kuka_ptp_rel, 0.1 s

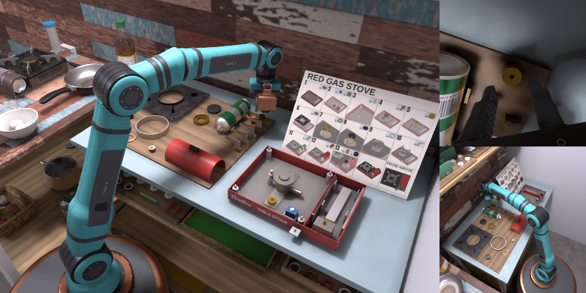R joints 7 18 83 0 79 130, 837 -95 60, 0 0 -100, 68 -73 0, 37. Camera -112 -799 830, 55 54 -64, 70 -71 0

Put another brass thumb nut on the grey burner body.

; hold
